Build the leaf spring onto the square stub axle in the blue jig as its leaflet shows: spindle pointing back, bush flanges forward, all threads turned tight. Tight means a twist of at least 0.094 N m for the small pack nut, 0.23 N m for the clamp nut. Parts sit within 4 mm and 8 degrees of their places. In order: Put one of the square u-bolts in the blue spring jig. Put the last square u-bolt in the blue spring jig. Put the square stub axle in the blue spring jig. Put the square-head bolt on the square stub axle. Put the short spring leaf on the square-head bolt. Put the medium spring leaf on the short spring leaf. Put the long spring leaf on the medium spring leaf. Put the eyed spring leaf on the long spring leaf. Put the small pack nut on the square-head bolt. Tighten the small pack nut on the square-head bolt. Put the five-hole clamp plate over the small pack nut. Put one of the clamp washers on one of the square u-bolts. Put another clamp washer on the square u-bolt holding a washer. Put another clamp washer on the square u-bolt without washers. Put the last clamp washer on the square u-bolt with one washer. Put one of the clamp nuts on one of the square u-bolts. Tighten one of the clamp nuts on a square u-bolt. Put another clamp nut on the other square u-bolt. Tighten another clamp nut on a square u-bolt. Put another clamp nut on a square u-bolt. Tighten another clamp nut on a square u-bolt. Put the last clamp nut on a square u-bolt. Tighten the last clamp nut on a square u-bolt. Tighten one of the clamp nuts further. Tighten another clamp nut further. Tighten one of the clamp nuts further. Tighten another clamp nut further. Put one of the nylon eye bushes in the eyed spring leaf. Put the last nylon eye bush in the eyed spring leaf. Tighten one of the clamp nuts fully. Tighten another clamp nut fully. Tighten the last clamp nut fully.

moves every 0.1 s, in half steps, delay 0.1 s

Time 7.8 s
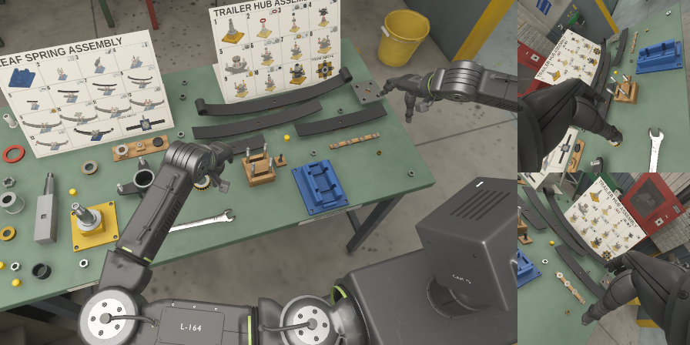C561 R596684400500600501449499586080t513490603i518589604m503590605r489590602l476588586e678643349 L485698360500600500450500413043t513499606i513424607m505463561r492466555l482467550e448662271

R610524472498474499500 L549532538500542500500t500486500i500512500m500500498r500500498l500500498e511502571
R589518478498478499500 L549532538503544499500t500505499i500495499m500500501r500500501l501500500
R568512484498484499500 L548532540503544499500m500500501r500500501l500500501
R539506489 L548532540503542499500
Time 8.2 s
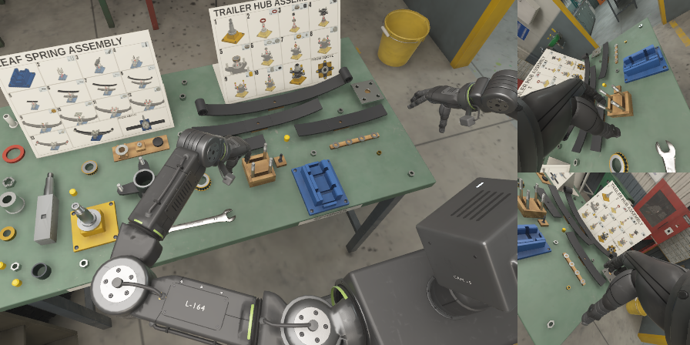C561 R616689395500600500436500577080t513490603i518589604m503590605r489590602l476588586e691654334 L494704367500600499429500429032t513491607i513430608m505463560r492466554l482467548e450663283

R518504495500496500500 L549534538500542500500l500500501
R505500497 L549532538500542500500t500502499
L549532537500542500500
L542528532502536501500
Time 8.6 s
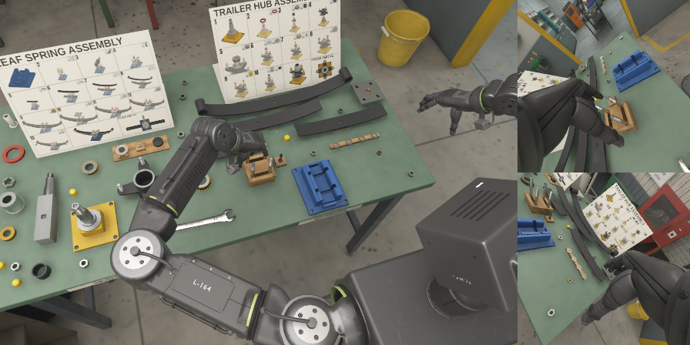C561 R621690395500600500433500574080t513490603i518589604m503590605r489590602l476588586e694657330 L503710374500600499413500451052t513504605i513417606m505464562r492466555l482467550e454666297

L535522523502528501500
L520512515502518501500
L510506507500510500500
hold
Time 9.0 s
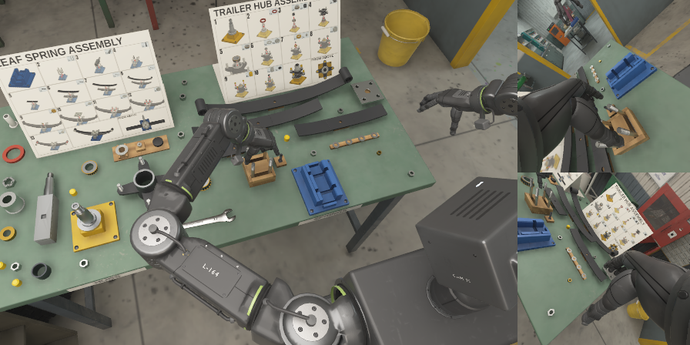C561 R621690395500600500433500574080t513490603i518589604m503590605r489590602l476588586e694657330 L509714380500600500405500468052t513505604i513417606m505464562r492466555l482467550e459670306

L502502501500502500500
hold
hold
hold
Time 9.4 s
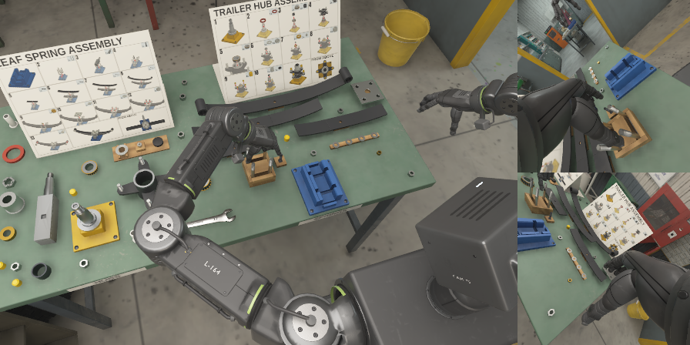C561 R621690394500600500433500574080t513490603i518589604m503590605r489590602l476588586e694657330 L510715380500600499405500470052t513505604i513417606m505464562r492466555l482467550e460670307

hold
hold
R499498496 L497498497
hold
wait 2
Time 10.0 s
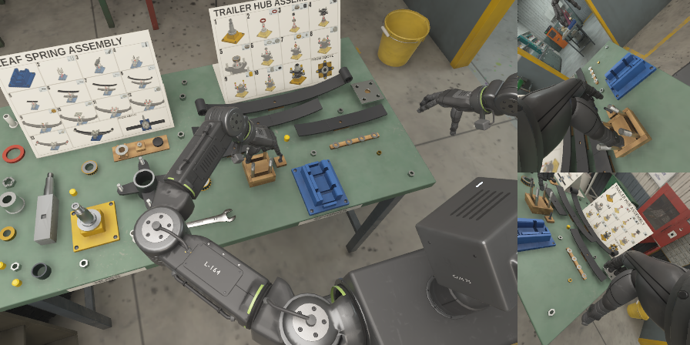C561 R621690394500600500433500574080t513490603i518589604m503590605r489590602l476588586e694657330 L510715380500600500405500470052t513505604i513417606m505464562r492466555l482467550e460670307

L497516495
L495530494502500501500
R499498497 L494538494e499512496
L495534494e499508496
L497522495
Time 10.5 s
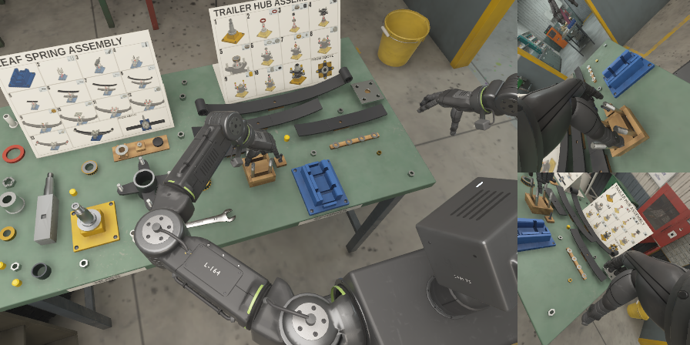C561 R621690394500600500433500574080t513490603i518589604m503590605r489590602l476588586e694657330 L509719380500600500405500470052t513505604i513417606m505464562r492466555l482467550e460672306

hold
L499502497
Lt500497500
Lt500494500i500503499
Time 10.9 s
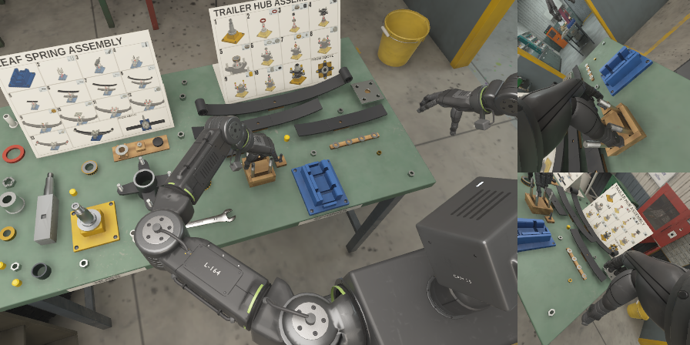C561 R621690394500600500433500574080t513490603i518589604m503590605r489590602l476588586e694657330 L509722380500600500405500470052t513505604i513417606m505464562r492466555l482467550e460672306

hold
Lt500495500
Lt500495500i500505500
Lt500495500i500507500
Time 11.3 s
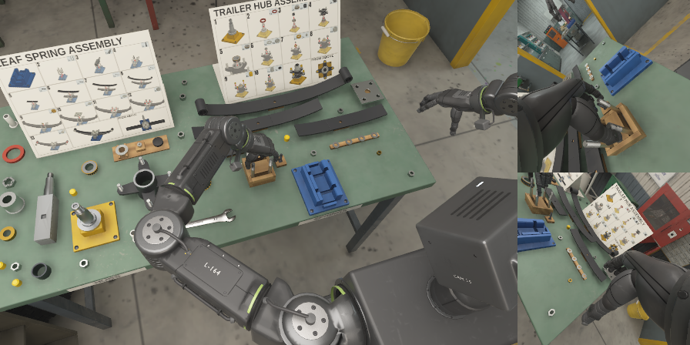C561 R621690394500600500433500574080t513490603i518589604m503590605r489590602l476588586e694657330 L509722380500600500405500470044t513498604i513420605m505464562r492466555l482467550e460672306

Lt500495500
Lt500499500i500501500
Lt500494501i500507501l500500499
Lt500487500i500514500m500500497r500500498l500500498
L499496497t501481499i501520499l501500498
L499488497r500500497l501500498
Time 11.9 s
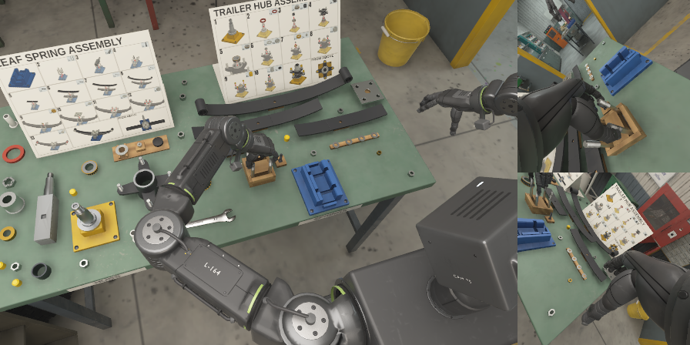C561 R621690394500600500433500574080t513490603i518589604m503590605r489590602l476588586e694657330 L509722380500600500405500470038t513495605i513425605m505464562r492466555l482467549e460672306

L499476497t501481498i501519499m500500497l501500498
L501460498r500500498
L501450498m500500497r500500498l500500498
L501454498m500500497r500500498l500500498
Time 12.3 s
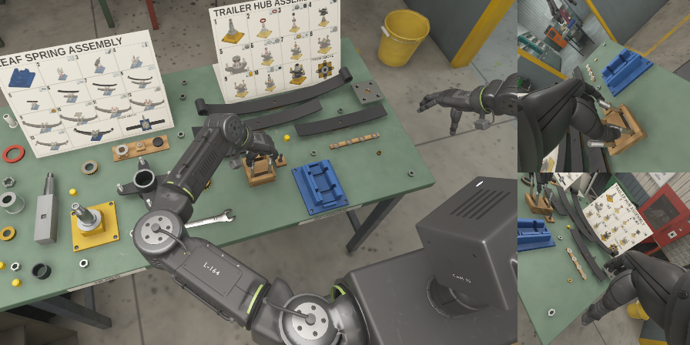C561 R621690394500600500433500574080t513490603i518589604m503590605r489590602l476588586e694657330 L508719380500600500405500470037t513494605i513426605m505463558r492466552l483467547e460671306

L501464498
L501478498m500500498r500500498l500500498
L499486497
Lm500499498r500499498l500499499
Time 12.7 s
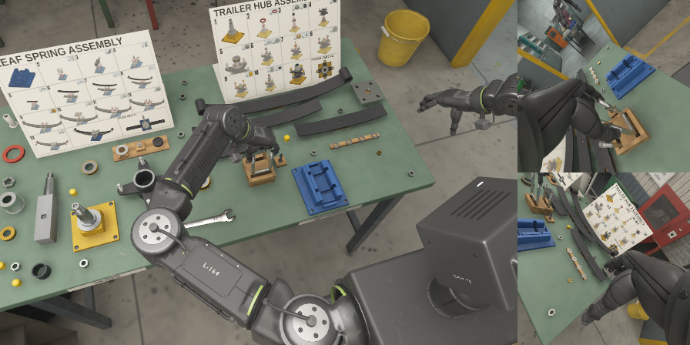C561 R621690394500600500433500574080t513490603i518589604m503590605r489590602l476588586e694657330 L509712380500600500405500470037t513494605i513425605m505463555r492466550l482467545e459669306

hold
hold
L519494491501500498500
L540492485501500496500r499499499l500499499
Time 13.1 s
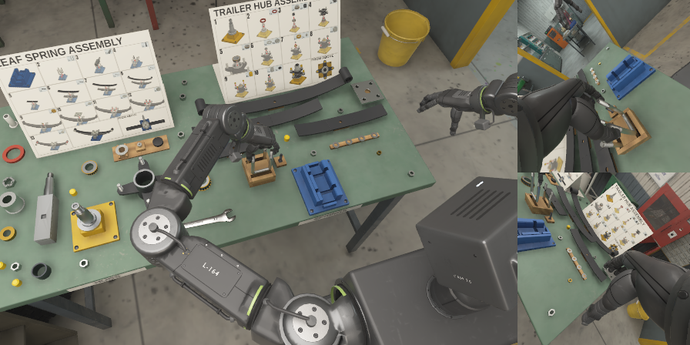C561 R621690394500600500433500574080t513490603i518589604m503590605r489590602l476588586e694657330 L508712380500600500405500470037t513494605i513425605m505462553r492465548l482466544e459668306

L568488477502500494500
L587488471504500495500e505492510
L603486465504502493500
L610484463502502492500
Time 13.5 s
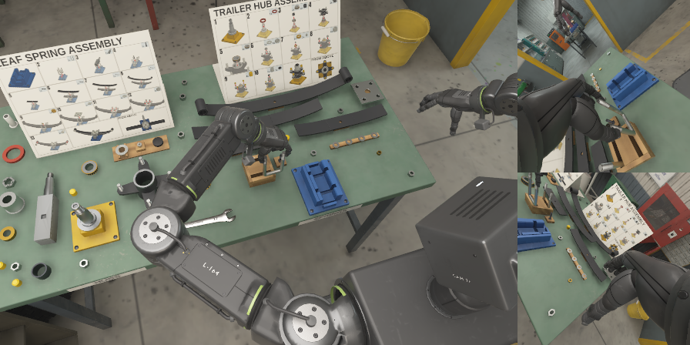C561 R621690394500600500433500574080t513490603i518589604m503590605r489590602l476588586e694657330 L516711377502600501405502470037t513494605i513426605m505462553r491465548l482465543e460668306

L615484463503502490500
L612484464503500490500
L603488465502500492500
L592490468502500492500e522492530
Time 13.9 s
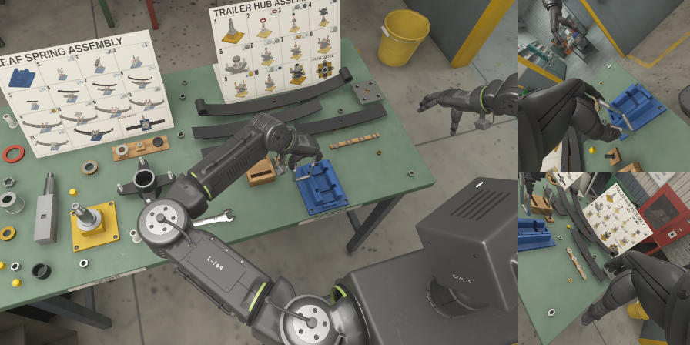C561 R621690394500600500433500574080t513490603i518589604m503590605r489590602l476588586e694657330 L538708371506600503405507471037t513494605i513426605m505462553r491465547l482465543e462667311

L571496474
L550502482
L529504488
L513504493
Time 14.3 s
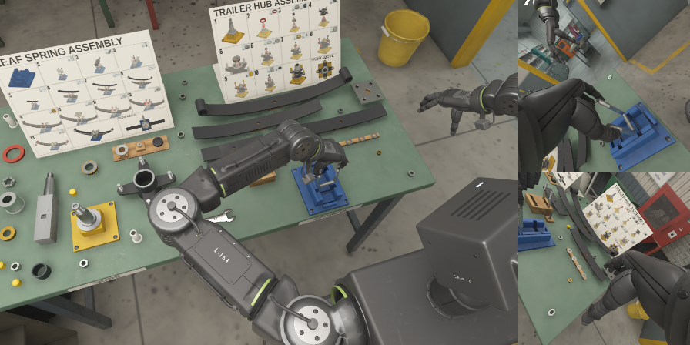C561 R621690394500600500433500574080t513490603i518589604m503590605r489590602l476588586e694657330 L552707366509599504405510471037t513494605i513426605m505462553r491465547l482465543e466666315

L504502495
hold
L499500497
hold
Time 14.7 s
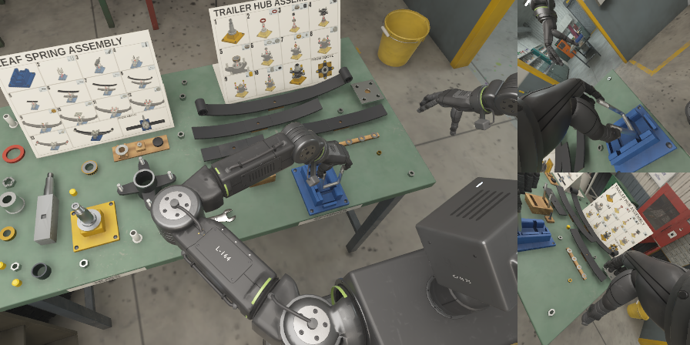C561 R621690394500600500433500574080t513490603i518589604m503590605r489590602l476588586e694657330 L554708366510599504405510471037t513494605i513426605m505462553r491465547l482465543e467666316

hold
Lt500482499r500499499
hold
hold
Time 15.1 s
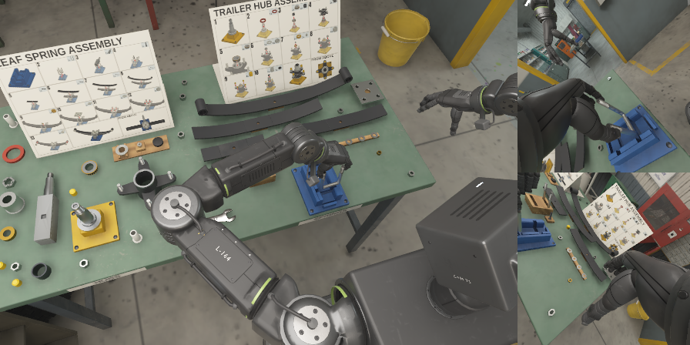C561 R621690394500600500433500574080t513490603i518589604m503590605r489590602l476588586e694657330 L554708366510599504405510471037t513494605i513426605m505462553r491464547l482465543e467666316

L496502499
L494508500
L490516499
L489520496
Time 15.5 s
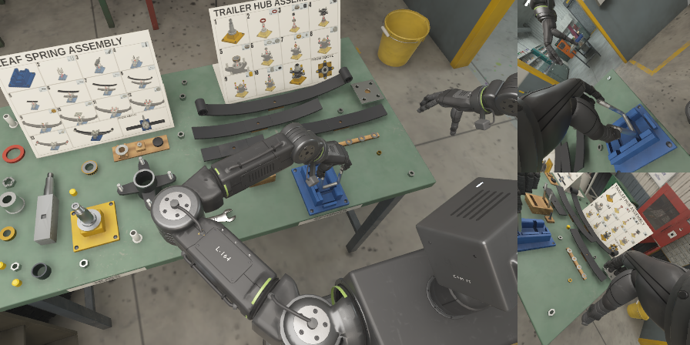C561 R621690394500600500433500574080t513490603i518589604m503590605r489590602l476588586e694657330 L554709366510599504405510471038t512494605i513426605m505462553r491464547l482465543e467667316

L491522495
L494522494501502503500
hold
L499506497499500502500
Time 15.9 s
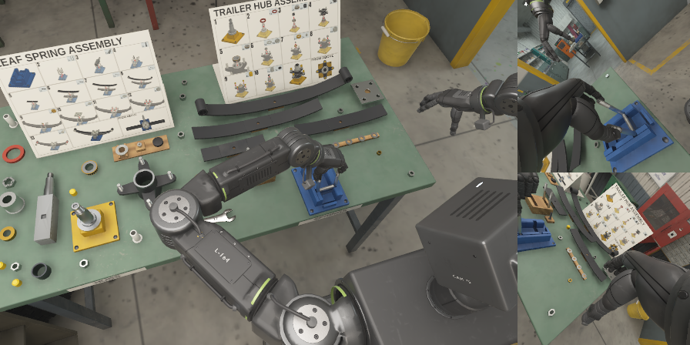C561 R621690394500600500433500574080t513490603i518589604m503590605r489590602l476588586e694657330 L552713366509599504405510471038t512494605i513426605m505462553r491464547l482465543e466669315

hold
hold
hold
L503502499500500508500
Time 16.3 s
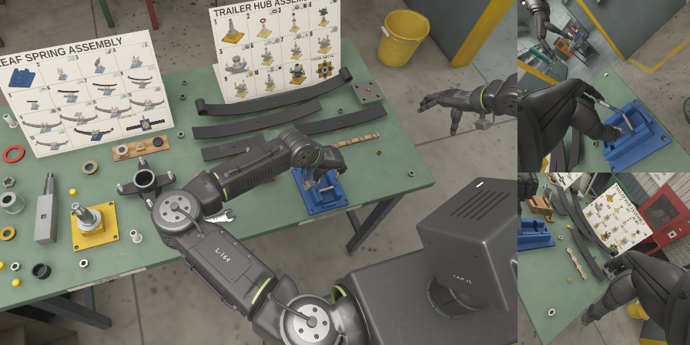C561 R621690394500600500433500574080t513490603i518589604m503590605r489590602l476588586e694657330 L552714366509600504405509471038t512494605i513426605m505462553r491464547l482465543e466669315

L508506500498500514500
L510512501495500515500
L512516502496500511500
L506522500498500508500
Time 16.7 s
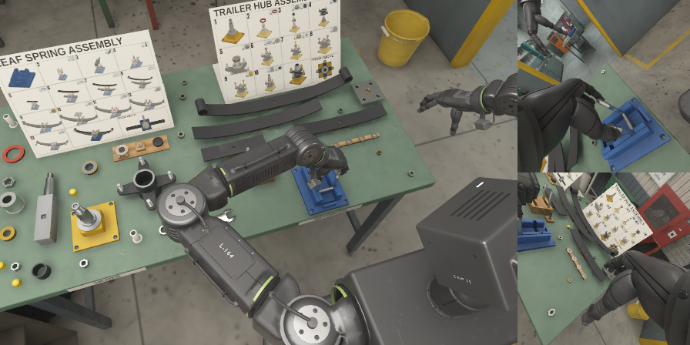C561 R621690394500600500433500574080t513490603i518589604m503590605r489590602l476588586e694657330 L554716366502600502404502471037t512494605i513426605m505462553r491464547l482465543e469668318

L503524499
L499520497
L499514496
hold
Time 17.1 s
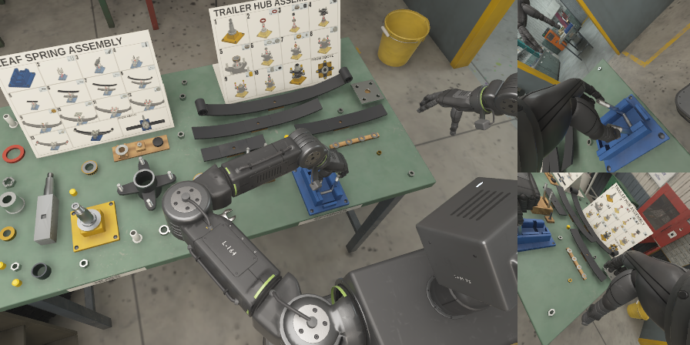C561 R621690394500600500433500574080t513490603i518589604m503590605r489590602l476588586e694657330 L554720367499600501404500471037t512494605i513426605m505462553r491464547l482465543e471669320

L499502497
L499500497
hold
hold
Lt500486499i501514500
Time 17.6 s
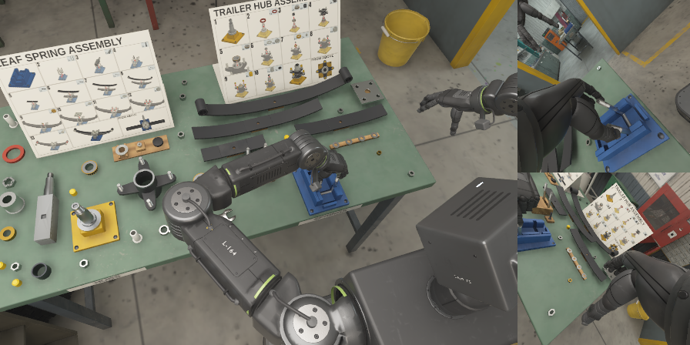C561 R621690394500600500433500574080t513490603i518589604m503590605r489590602l476588586e694657330 L554721366499600501404500471038t512494605i513426605m505462553r491464547l482465543e471670320

Lt500495500i500505500
Lt500501500i500499500
Lt500502500i500499500
Lt500502500i500499500
Lt500502500i500498500
Lt500505500i500495500m500500501r500501501l500500501
Lt500507500i500493500m500501505l501502502
Lt500506500i500495500m500500505r500502505l500502504
Lt501504500m500500505r500501503l500501503
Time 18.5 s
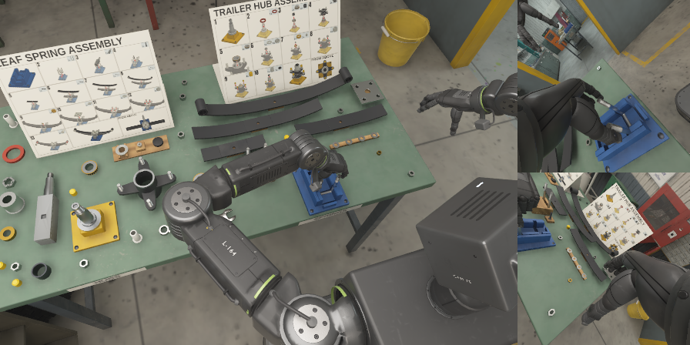C561 R621690394500600500433500574080t513490603i518589604m503590605r489590602l476588586e694657330 L554721366499600501404500471048t512501605i512418605m505463554r491465548l482466544e471670320

Lm500500505r500501503l500500502
Lr500500504l501500501
Ll501500501
Lm500500501r500500504l500500501
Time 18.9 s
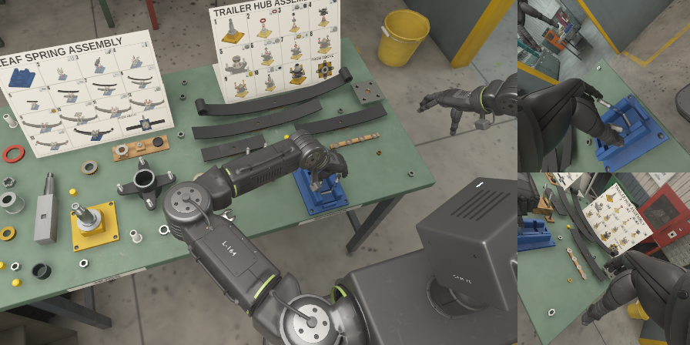C561 R621690394500600500433500574080t513490603i518589604m503590605r489590602l476588586e694657330 L554721366499600501404500471052t513505605i512416605m505463561r491466552l482467547e471670320

Lm500500501r500500502l500500501
Ll500500501
L499496497l500500501
L499478497l500500501
L491456501l500500501e496474499
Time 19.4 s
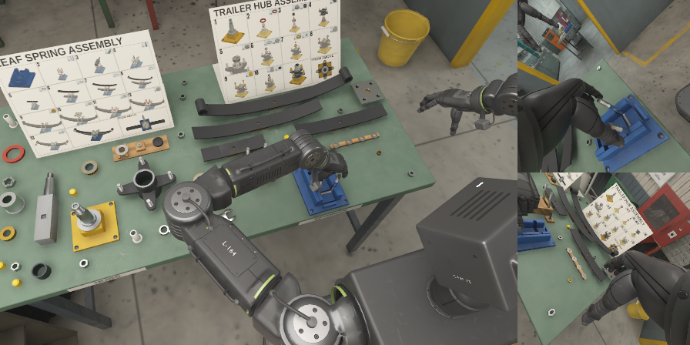C561 R621690394500600500433500574080t513490603i518589604m503590605r489590602l476588586e694657330 L554721366499600501404500471053t513505605i512416605m505463562r492466555l482467548e471670320

L468444515l501500501
L438444529
L409462543l501500501
L392480550498500499500l500500501
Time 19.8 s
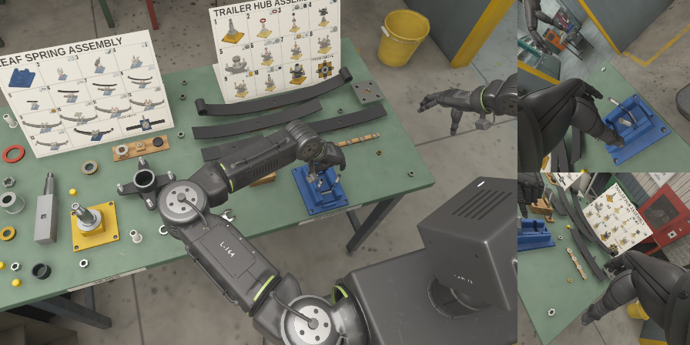C561 R621690394500600500433500574080t513490603i518589604m503590605r489590602l476588586e694657330 L550712369499600501404500471053t513505605i512416605m505463562r492466555l482467549e469666318

L384496556
L383500558
L384500556500498500500e494506492
L384500554e499504497
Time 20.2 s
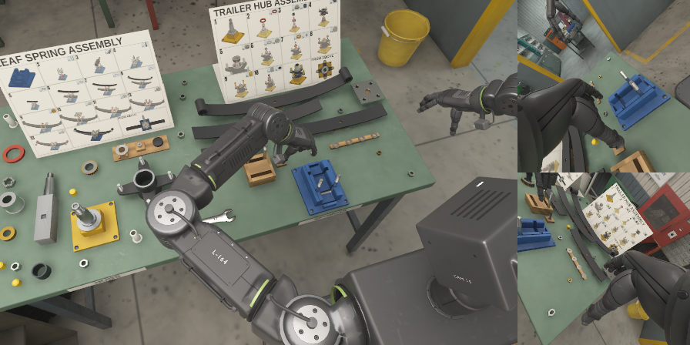C561 R621690394500600500433500574080t513490603i518589604m503590605r489590602l476588586e694657330 L530710379500600500404500471053t513505605i512416605m505463562r492466556l482467550e465667314

L391502552e505500506
L404508545
L430516535
L455522522
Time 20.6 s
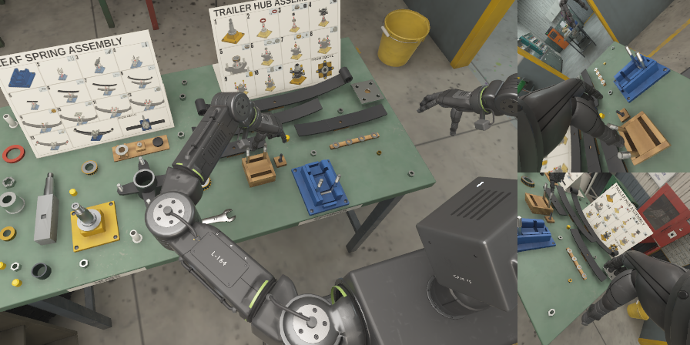C561 R621690394500600500433500574080t513490603i518589604m503590605r489590602l476588586e694657330 L511711389501600500404501470053t513505605i512416605m505463562r492466556l482467550e465668314

L479520508
L491514501
hold
L501502498500500500500
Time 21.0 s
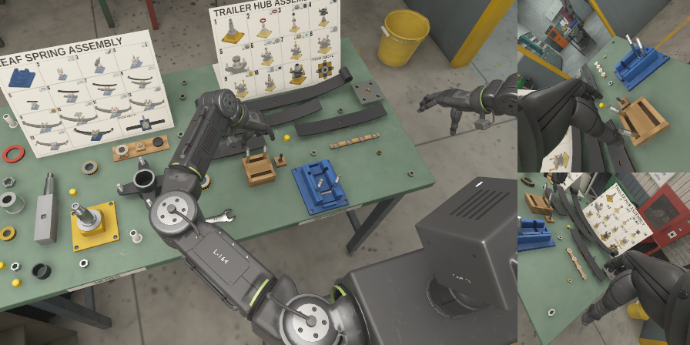C561 R621690394500600500433500574080t513490603i518589604m503590605r489590602l476588586e694657330 L505714392500600500405500470053t513505605i512416605m505463562r492466556l482467550e466669315

hold
hold
hold
L499516497
L499532497
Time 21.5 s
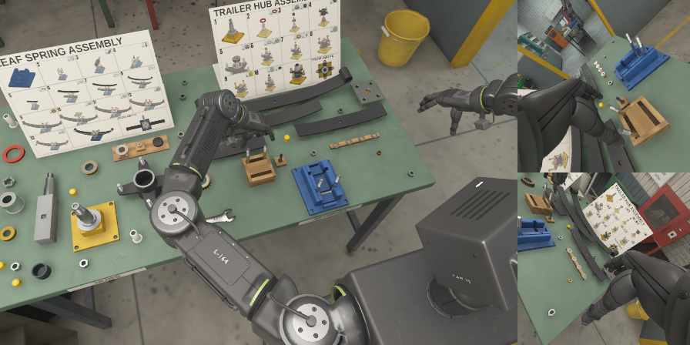C561 R621690394500600500433500574080t513490603i518589604m503590605r489590602l476588586e694657330 L505715392500600500405500470053t513505605i512416605m505463562r492466556l482467550e466670315

L499540497
L499538497
L499524497
hold
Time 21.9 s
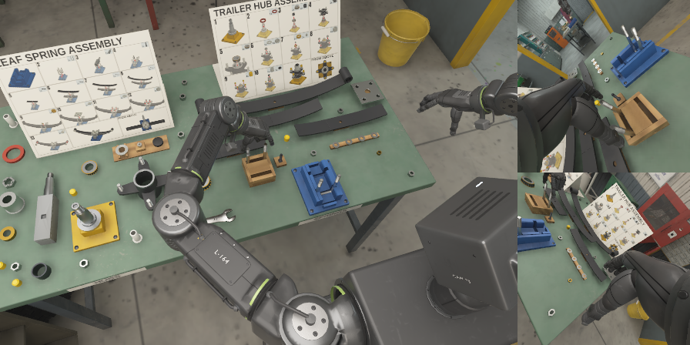C561 R621690394500600500433500574080t513490603i518589604m503590605r489590602l476588586e694657330 L505721392500600500405500470053t513505605i512416605m505463562r492466556l482467550e467673315

hold
Lt500498500i500502500
Lt500496500i500505500
hold
Lt500497500i500504500
Lt500497500i500504500
Lt500497500i500504500
Lt500497500i500504500
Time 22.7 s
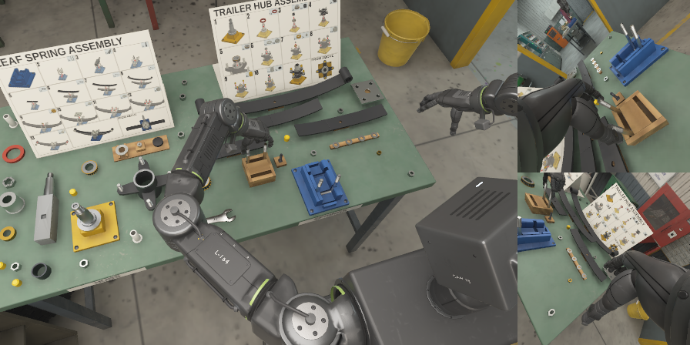C561 R621690394500600500433500574080t513490603i518589604m503590605r489590602l476588586e694657330 L505722392500600500405500470044t513500605i513423605m505463562r492466556l482467550e467673315

Lt500497500i500504500
Li500504500
Lt500499500i500503500
Lt500492500i501510500m500500498r500500498l500500499
Lt500484500i501516499m500500497l501500498
L499496496t500482500i501518499r500500497
L499488496t500481499i501519498m500500497l501500498
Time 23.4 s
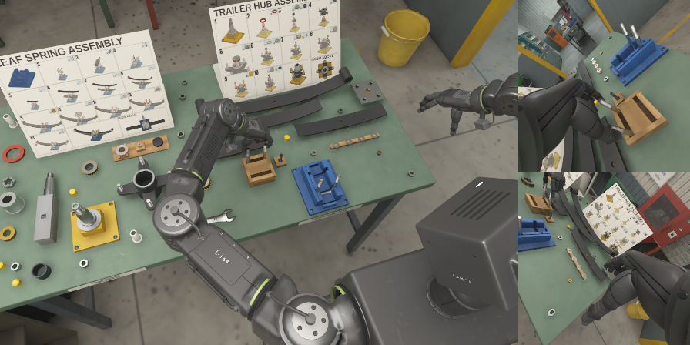C561 R621690394500600500433500574080t513490603i518589604m503590605r489590602l476588586e694657330 L505722392500600500405500470039t513497605i513428605m505463561r492466554l482467549e467673315

L501476498t501481499m500500497r500500498l501500498
L501460498r500500498
L501452498m500500497r500500498l500500498e499472504
L499454497e499472504
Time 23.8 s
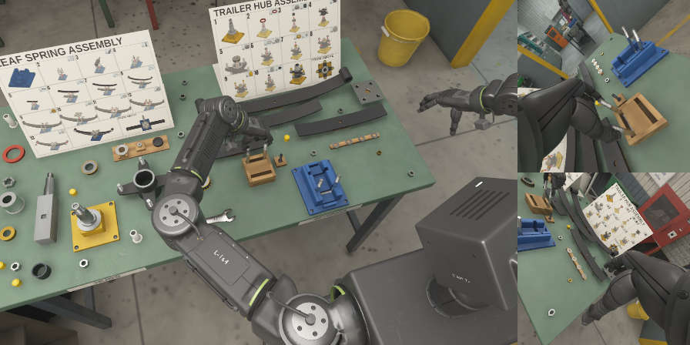C561 R621690394500600500433500574080t513490603i518589604m503590605r489590602l476588586e694657330 L505719392500600500405500470038t513496605i512428605m505463557r492466552l483467547e467672315

L499464497m500500498r500500498l500500498e501480504
L499476497m500500498r500500498
L501486498
L501492498m500499498r500499498l500499499
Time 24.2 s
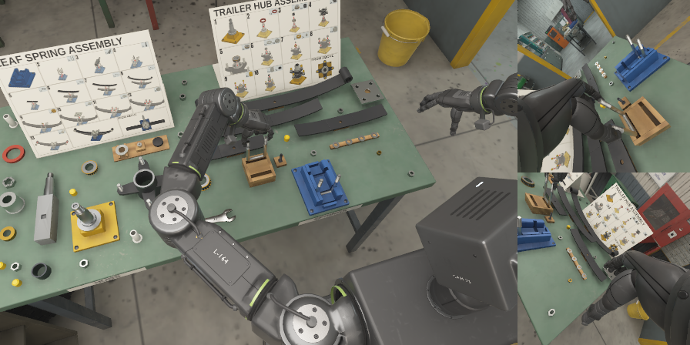C561 R621690394500600500433500574080t513490603i518589604m503590605r489590602l476588586e694657330 L505713392500600500405500470038t513496605i512428605m505463555r492466550l482467545e466668315

hold
hold
hold
L517496493r500499499l500499499
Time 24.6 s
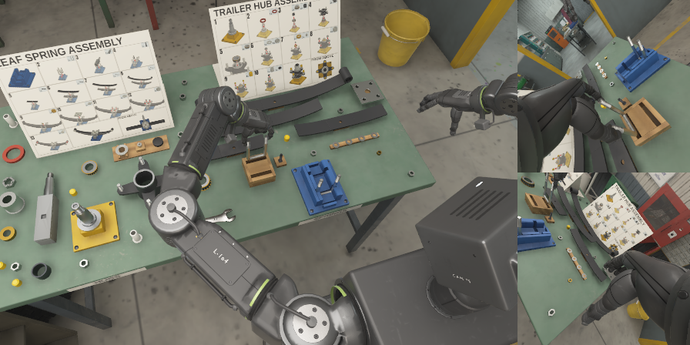C561 R621690394500600500433500574080t513490603i518589604m503590605r489590602l476588586e694657330 L505712392500600500405500470038t513496605i512428605m505462553r492465548l482466544e466668315

L538492487501500498500
L565488481501500496500
L586486475502500494500
L601484473502500492500
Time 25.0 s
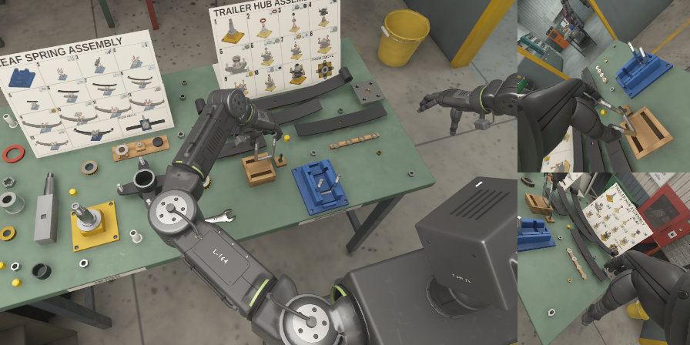C561 R621690394500600500433500574080t513490603i518589604m503590605r489590602l476588586e694657330 L513711390501600500405501470038t513496605i512428605m505462553r492465547l482465543e466668315

L608484471502500492500e511500512
L610484470501502490500e517494520
L610486470501502490500
L601488471
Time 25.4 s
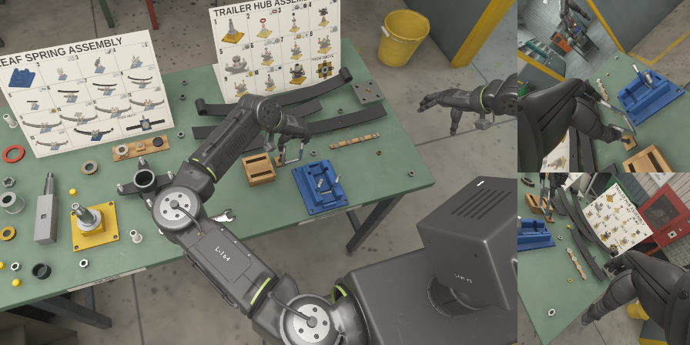C561 R621690394500600500433500574080t513490603i518589604m503590605r489590602l476588586e694657330 L532708385506600501405506471038t513496605i512428605m505462553r492465547l482465543e467667317

L588492473502500492500
L567498479
L547502485
L528504490
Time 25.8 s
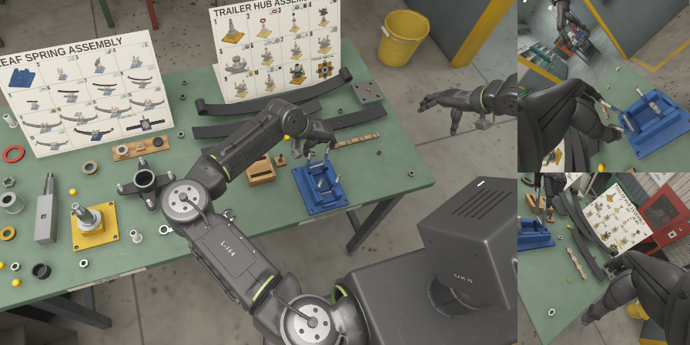C561 R621690394500600500433500574080t513490603i518589604m503590605r489590602l476588586e694657330 L547708381509600502405509471038t513496605i512428605m505462553r492465547l482465543e471667320

L513504493501500498500t499481498r499499500
hold
L499502497
L499500497
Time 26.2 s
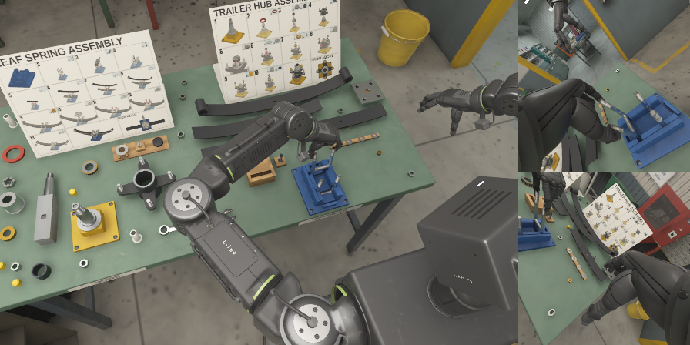C561 R621690394500600500433500574080t513490603i518589604m503590605r489590602l476588586e694657330 L550708381510599502405510471038t512496605i512428605m505462553r491464547l482465543e472668321

hold
Lt502481499
hold
hold
